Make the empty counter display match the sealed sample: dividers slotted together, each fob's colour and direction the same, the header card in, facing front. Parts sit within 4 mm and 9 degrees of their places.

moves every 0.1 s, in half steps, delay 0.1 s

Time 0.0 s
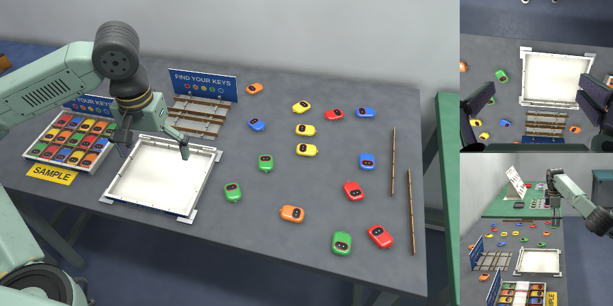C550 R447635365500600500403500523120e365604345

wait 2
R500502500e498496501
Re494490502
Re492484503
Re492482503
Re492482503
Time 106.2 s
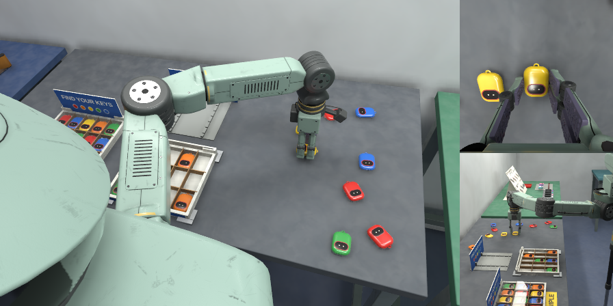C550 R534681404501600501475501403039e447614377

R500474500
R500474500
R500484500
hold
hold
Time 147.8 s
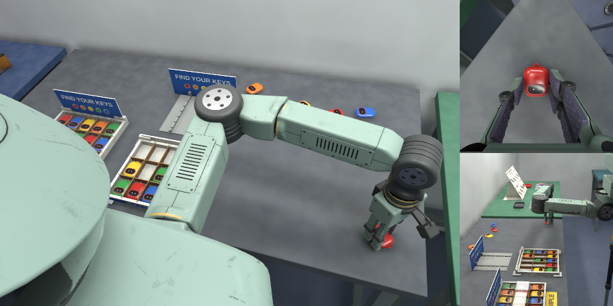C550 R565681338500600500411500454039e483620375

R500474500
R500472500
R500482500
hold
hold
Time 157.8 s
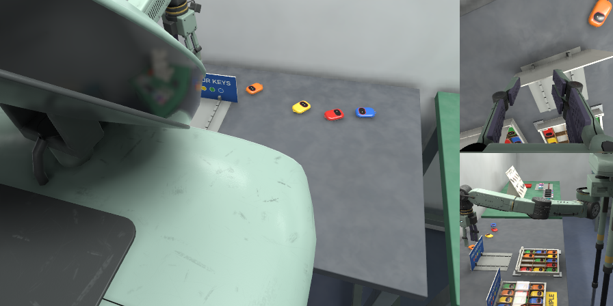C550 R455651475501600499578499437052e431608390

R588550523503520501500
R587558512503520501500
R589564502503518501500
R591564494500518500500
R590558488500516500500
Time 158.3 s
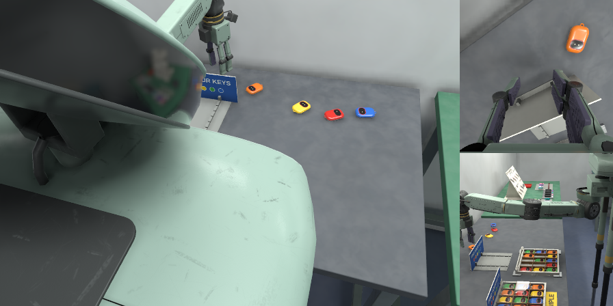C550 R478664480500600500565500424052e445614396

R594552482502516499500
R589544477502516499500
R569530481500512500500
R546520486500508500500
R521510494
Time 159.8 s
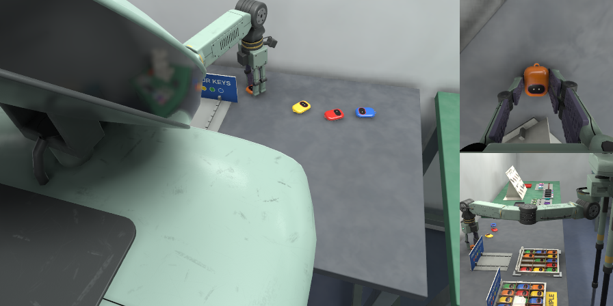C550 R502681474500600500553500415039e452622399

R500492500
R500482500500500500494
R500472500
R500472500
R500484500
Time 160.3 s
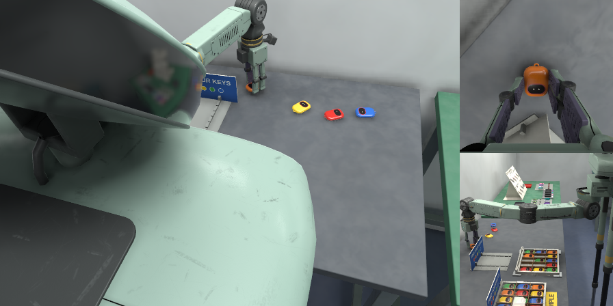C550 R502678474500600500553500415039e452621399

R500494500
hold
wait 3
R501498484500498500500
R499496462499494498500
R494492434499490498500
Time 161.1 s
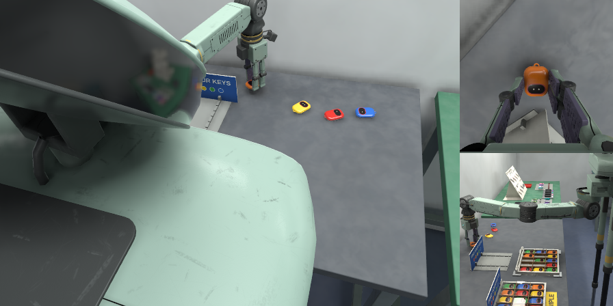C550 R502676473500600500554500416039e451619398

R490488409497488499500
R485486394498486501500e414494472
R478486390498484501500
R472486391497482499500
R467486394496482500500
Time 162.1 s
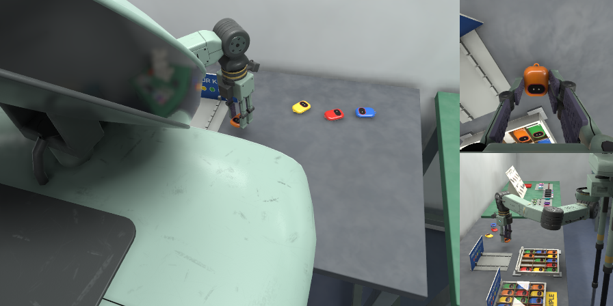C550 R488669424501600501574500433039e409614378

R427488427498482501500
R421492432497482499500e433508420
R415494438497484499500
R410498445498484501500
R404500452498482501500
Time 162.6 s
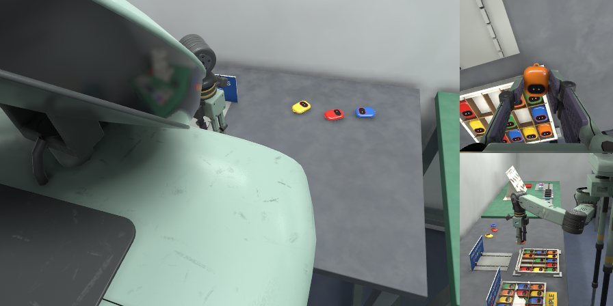C550 R469666405501600500584499445039e392614358

R399500459498482501500
R394502464498482501500
R390508468498484501500
R391516474498484501500
R403530481499486503500
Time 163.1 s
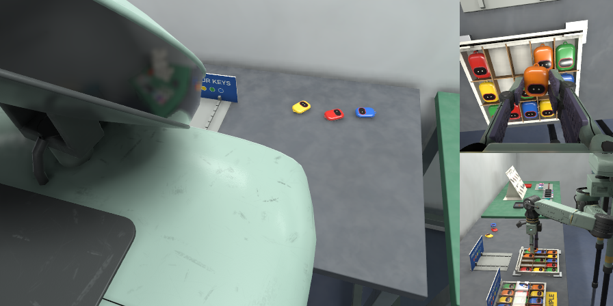C550 R442667394501600500591499459039e380618329

R420538489501490502500
R453532495501494502500
R479522497
R496510500
R498504501
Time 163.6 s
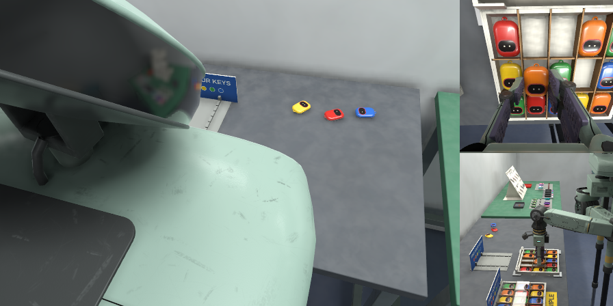C550 R425674391500600500594500467039e377623315

hold
R500500500
hold
R500504500
R500508500
R502510499
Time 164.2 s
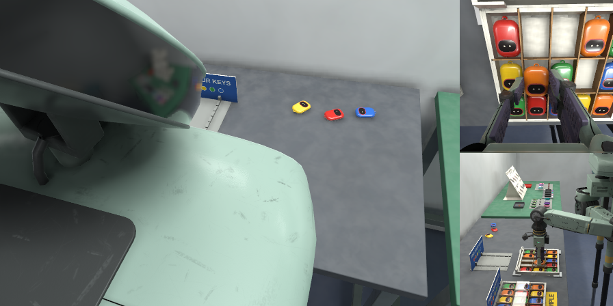C550 R425675391500600500594500467039e377623315

R502508499
hold
R500502500500498500514
R501502502500498500508
hold
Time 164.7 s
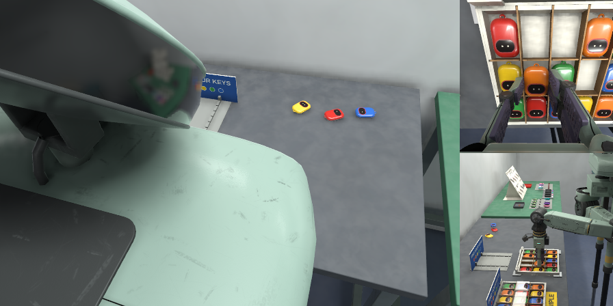C550 R425677391500600500595500467040e377624315

R500500500
hold
hold
hold
R504488503500502500505
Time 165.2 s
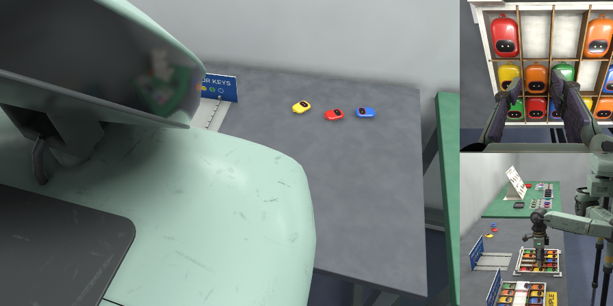C550 R425677391500600500595500468047e377624315

R509476504
R527462513500504500500
R547456523500508500500
R573466537500512500500
R588484545500516500500e521488599
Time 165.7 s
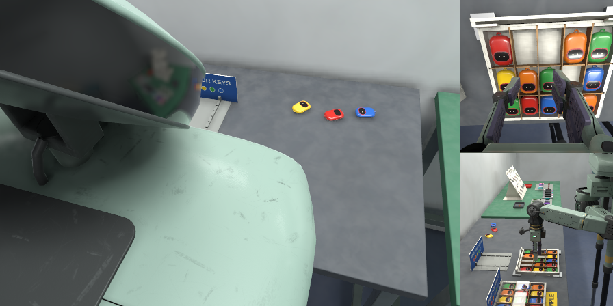C550 R432669395500600500593500463052e378620321

R597496550500518500500
R602498552500518500500
R599500551500516500500
R597500550501516497500
R598500547501516497500
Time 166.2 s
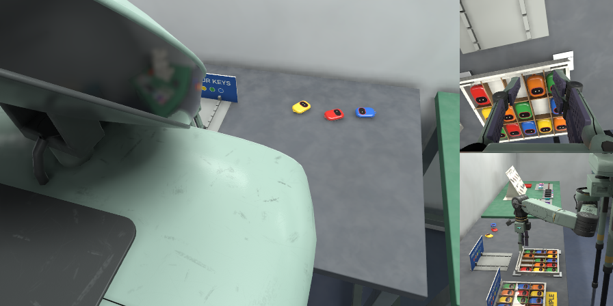C550 R458668408500600499586500449052e387616349

R599500549502516499500
R599500551502518499500
R599500551502518499500
R597502550502516499500
R597500550502516499500
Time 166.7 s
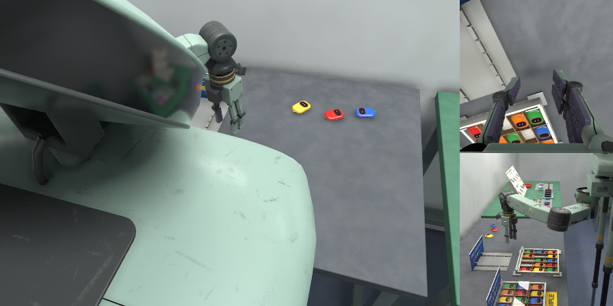C550 R484668421500600499577500437052e405614374

R599500551502518499500
R599500551502518499500
R599502551502516499500
R597504550502516499500
R598514552502518499500
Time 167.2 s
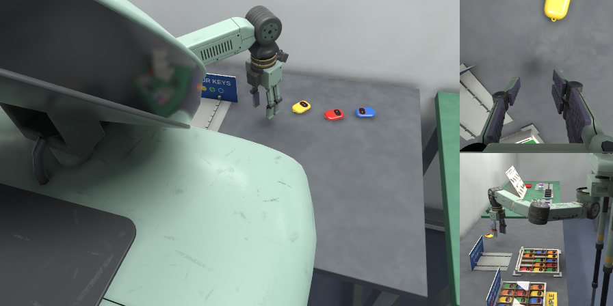C550 R510668434500600499567499426052e428614390

R592526550502516499500
R589536547502516499500
R579540541502514499500
R558532531502510499500
R535522520504506498500
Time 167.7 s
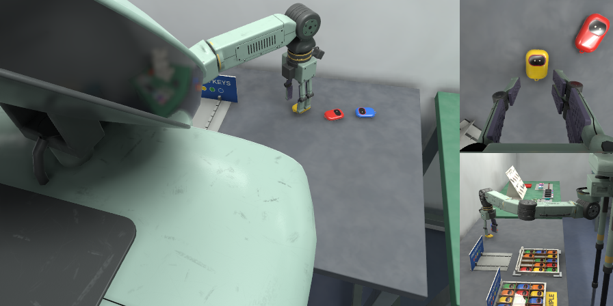C550 R534676446500600498556499417052e455618399

R514510511
hold
hold
R498502501500500500500
hold
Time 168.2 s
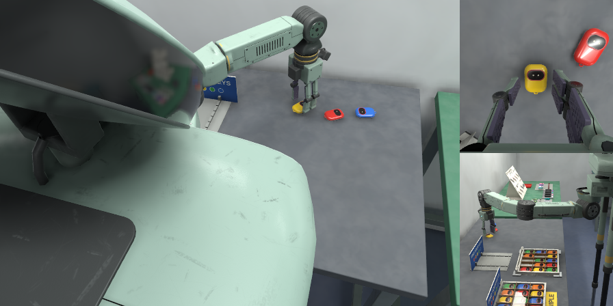C550 R537678448501600500554500416052e460619400

hold
R500506500501500502500
R500514500501498502500
R500516500
R498514501500498500482
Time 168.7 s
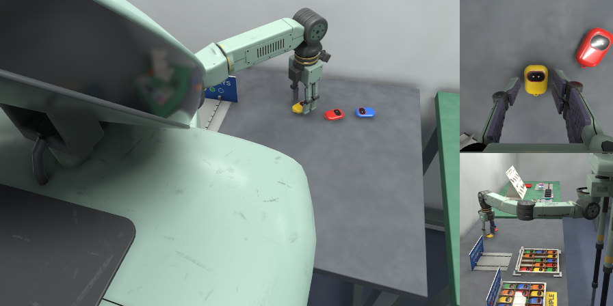C550 R537680448500600500555500416052e461620400

R500508500
R500504500
hold
hold
R500492500
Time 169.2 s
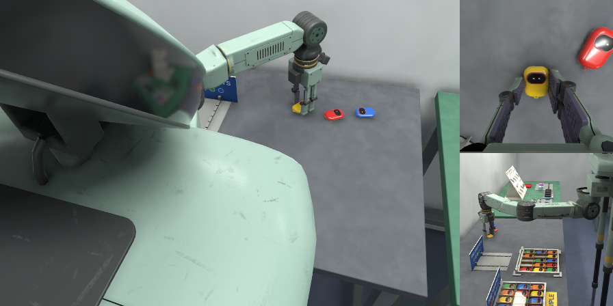C550 R537681448500600500555500417039e460621400

R500482500500500500494
R500472500
R500472500
R500484500
hold
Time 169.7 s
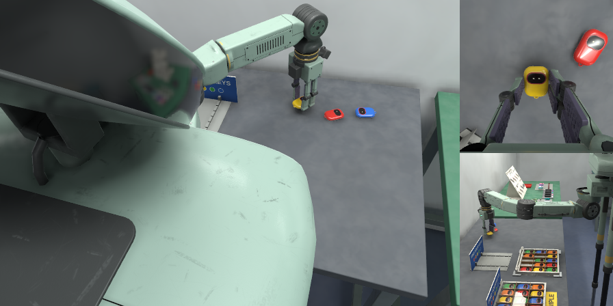C550 R537676448500600500555500417039e460618399

hold
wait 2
R488496495500510500500
R474494488500520500500
R448490477500538500500e441504494
R427488467498554501500
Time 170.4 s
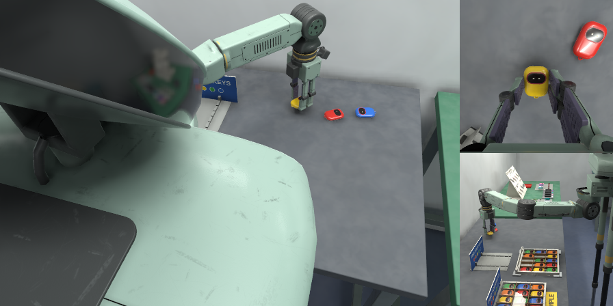C550 R534675447500600500549501413039e457618399

R410486458498566501500
R403484455498572501500
R400484452498574501500
R398484453496574502500
R398486453496574502500
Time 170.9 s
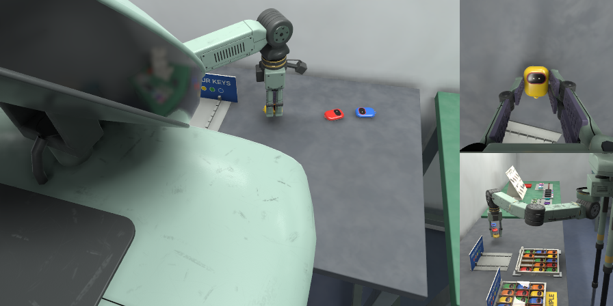C550 R512671436500600501493501400039e432618393

R401486454498572501500
R401486454498572501500
R398484453498576501500
R402488453496574502500
R401492454496574502500e424502424
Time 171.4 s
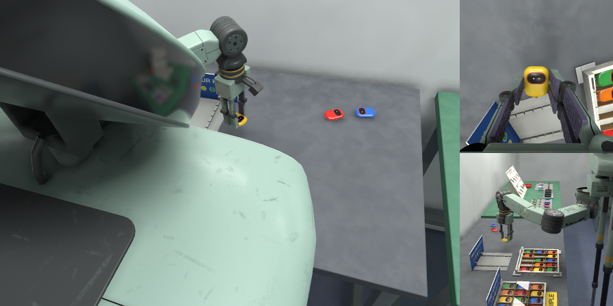C550 R485667424500600501433501426039e408618377

R401496454498574501500e428488415
R399498455498574501500
R398502453498574501500
R401508454498572501500e443498401
R410518458498566501500e455492406
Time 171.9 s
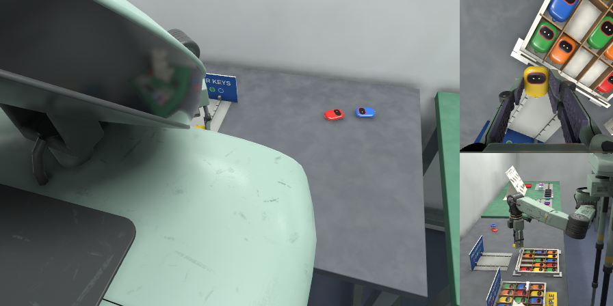C550 R459666412500600501401500485039e389620355

R420528462498560501500
R444538474498544501500
R466542486498526501500
R486534494501512502500
R497520499
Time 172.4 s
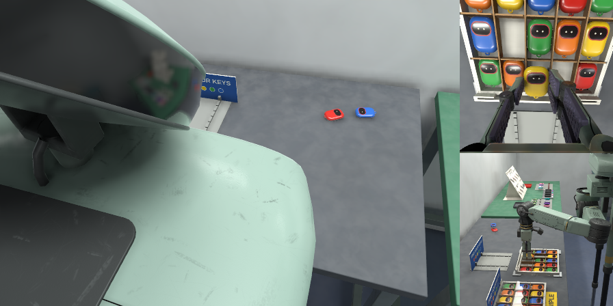C550 R441674403500600500405501530039e381623337

R500510500500500500500
hold
hold
hold
R498500501500494500500
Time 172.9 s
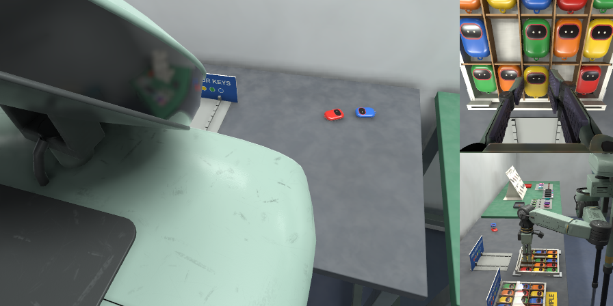C550 R441677403500600500405500532039e381625336

R498500501500488500500
hold
R500500500500496500514
R500500500500500500508
R500500500500500500500
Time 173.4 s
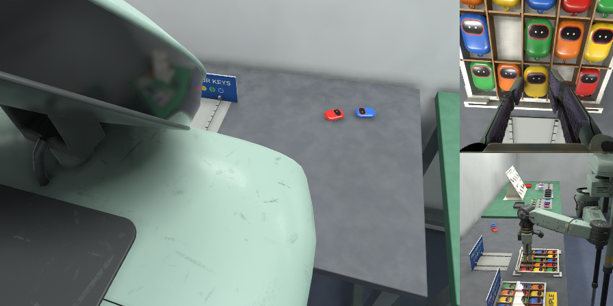C550 R440677403500600500403500526041e381625336

hold
hold
hold
R503490501500498500505
R510478502500496500500
R528462506500486500500
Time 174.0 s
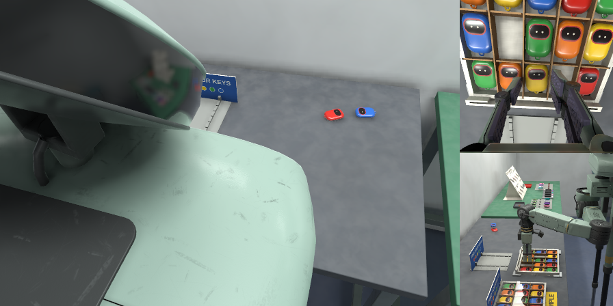C550 R441676403500600500403500525050e381624336

R549456513500474500500
R576466522500462500500
R594484527500454500500
R604494528500450500500
R605498530500448500500
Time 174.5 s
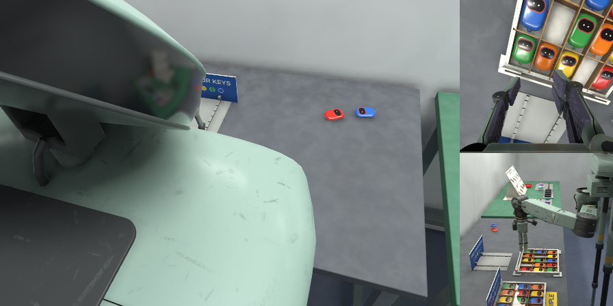C550 R458668408500600500400500495052e387617350

R607500531500446500500
R607500531502446499500
R607500529501446497500
R607500529501448497500
R607500531502448499500
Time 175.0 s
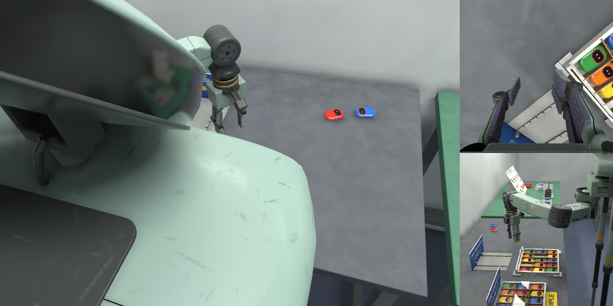C550 R486668416500600499414499449052e404610372

R607500531502446499500
R605500530502446499500
R602500529502448499500
R605500530502448499500
R607500531502448499500
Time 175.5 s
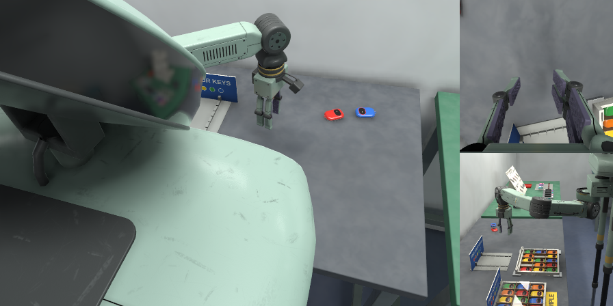C550 R514668424499600500447499415052e428607389

R605502530502448499500
R605504530502448499500
R602514529502448499500
R603526531502448499500
R593536529502452499500
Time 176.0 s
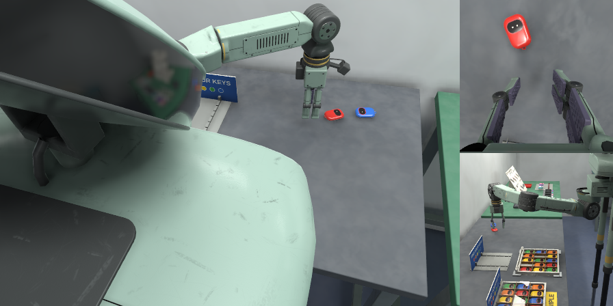C550 R542670432499600499493499400052e457606397

R582540526504458498500
R561534519504470498500
R538522512502480499500
R517510507
hold
